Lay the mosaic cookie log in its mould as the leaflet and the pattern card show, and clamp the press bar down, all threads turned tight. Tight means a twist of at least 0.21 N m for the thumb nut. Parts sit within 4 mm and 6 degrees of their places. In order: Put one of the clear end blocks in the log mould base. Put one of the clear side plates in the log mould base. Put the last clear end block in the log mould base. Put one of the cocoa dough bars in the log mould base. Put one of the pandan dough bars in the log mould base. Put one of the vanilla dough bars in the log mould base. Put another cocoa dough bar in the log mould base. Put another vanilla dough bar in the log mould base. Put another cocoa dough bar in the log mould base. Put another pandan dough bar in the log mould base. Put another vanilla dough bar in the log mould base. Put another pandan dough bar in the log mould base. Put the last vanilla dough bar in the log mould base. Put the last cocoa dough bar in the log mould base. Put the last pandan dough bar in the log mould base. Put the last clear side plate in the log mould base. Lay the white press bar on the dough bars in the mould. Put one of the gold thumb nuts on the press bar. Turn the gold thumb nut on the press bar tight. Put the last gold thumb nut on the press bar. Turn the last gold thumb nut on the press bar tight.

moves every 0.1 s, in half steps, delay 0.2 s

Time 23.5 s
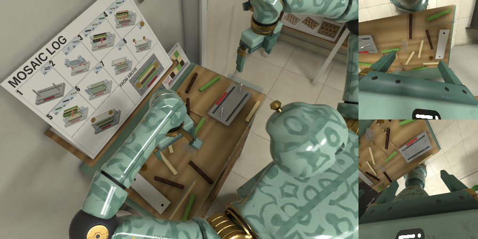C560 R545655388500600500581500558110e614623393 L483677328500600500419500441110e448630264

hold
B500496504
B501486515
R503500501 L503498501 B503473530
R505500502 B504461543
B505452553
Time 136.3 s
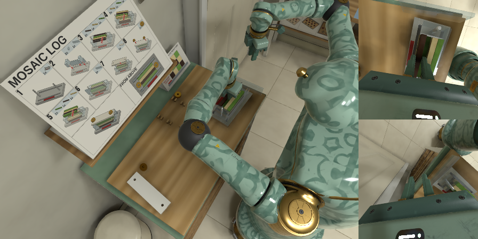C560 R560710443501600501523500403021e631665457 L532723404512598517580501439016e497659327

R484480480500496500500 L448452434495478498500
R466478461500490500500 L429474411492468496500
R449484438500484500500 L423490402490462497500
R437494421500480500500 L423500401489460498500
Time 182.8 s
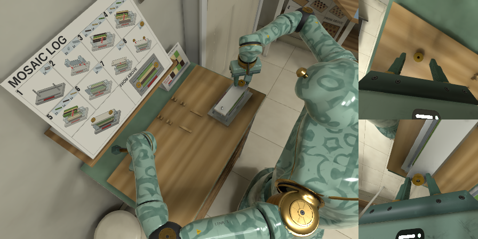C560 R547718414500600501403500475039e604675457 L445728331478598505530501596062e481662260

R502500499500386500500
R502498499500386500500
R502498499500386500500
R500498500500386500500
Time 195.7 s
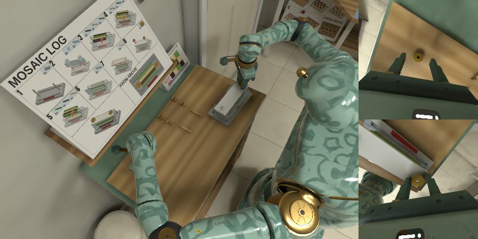C560 R547718414500600500480500598039e603685455 L445728331478598505530501596062e481662260

R502500499500410500500
R502498499500390500500
R502498499500386500500
R500498500500386500500
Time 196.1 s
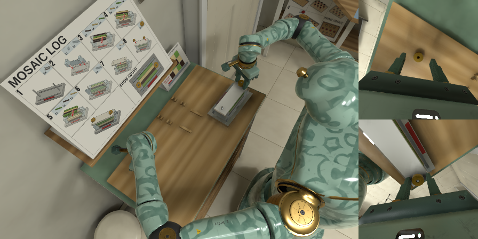C560 R547718414500600500440500580039e603683456 L445728331478598505530501596062e481662260

R499500498500386500500
R502498499500386500500
R502498499500386500500
R502498499500386500500
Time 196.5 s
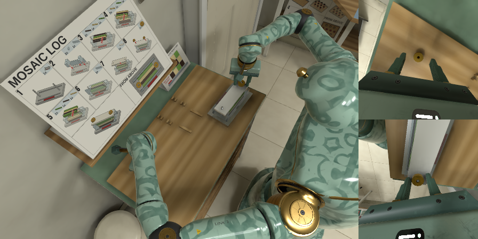C560 R547718414500600500400500508039e604677456 L444728331478598505530501596062e481662260

R500500500500386500500
R500498500500386500500
R502498499500386500500
R502498499500386500500
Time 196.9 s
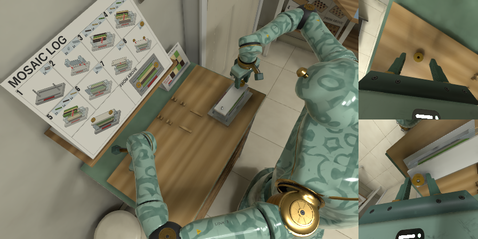C560 R547718414500600500428500431039e605672457 L445728331478598505530501596062e481662260

R502500499500384500500
R500498500500384500500
R500498500500386500500
R501498497500386500500
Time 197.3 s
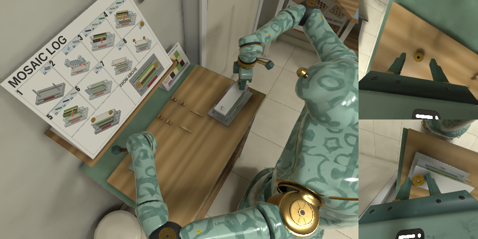C560 R547718414500600501504501400039e606668457 L445728331478598505530501596062e481662260

R501500497500386500500
R500498500500386500500
R500498500500384500500
R502498499499384498500
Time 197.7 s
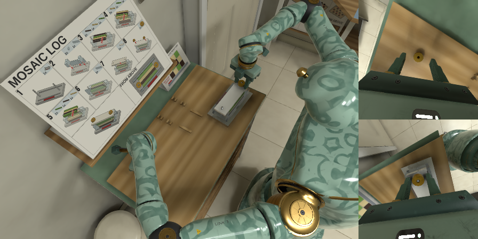C560 R547718414500600501577501436039e606664457 L445728331478598505530501596062e481662260

R502500499500386500500
R502500499500386500500
R500498500500386500500
R500498500500386500500
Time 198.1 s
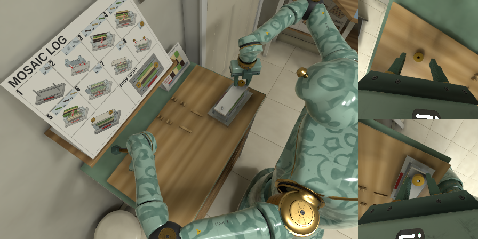C560 R547718414500600500597500526039e606660456 L445728331478598505530501596062e481662260

R500498500500394500500
R502498499500432500500
R502500499500474500500
R502500499
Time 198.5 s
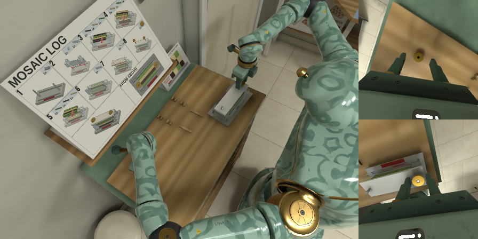C560 R547718414500600500559500581039e606658456 L445728331478598505530501596062e481662260

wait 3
R500498500
hold
R499498498
hold
hold
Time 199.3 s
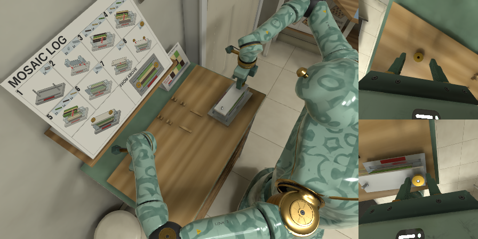C560 R547718414500600500555500584039e606657456 L445728331478598505530501596062e481662260

hold
R502498499500500500480
hold
hold
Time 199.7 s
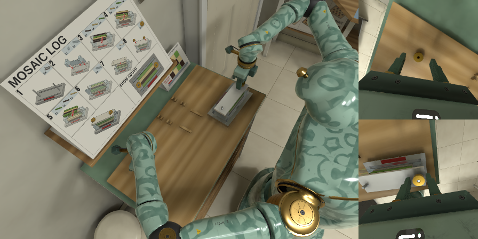C560 R547718414500600500555500584037e606657456 L445728331478598505530501596062e481662260

hold
R500498500500526500500
R500500500500570500500
R500500500500602500500
R500500500500614500500
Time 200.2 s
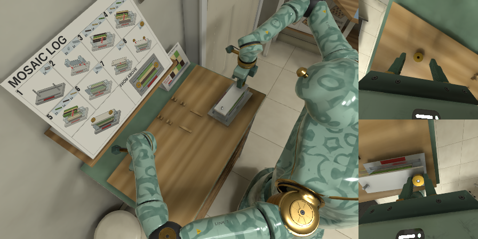C560 R547718414500600500561500580027e606657456 L445728331478598505530501596062e481662260

R499500498500614500500
R499500498500614500500
R499500498500614500500e498506501
R499500498500616500500
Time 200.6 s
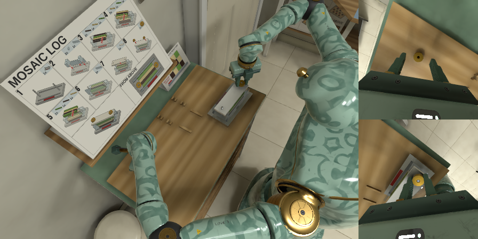C560 R547718414500600500599500513027e606661456 L445727331478597505530501596062e481662260

R499500498500614500500
R499500498500614500500
R499500498500616500500
R500500500500616500500
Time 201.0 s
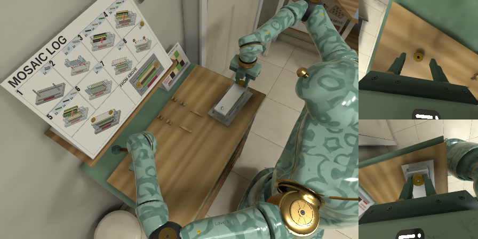C560 R547718414500600500575500434027e606663457 L445727331478597505530501596062e481662260

R498500501500614500500
R498500501500614500500
R498500501500616500500
R498500501500614500500
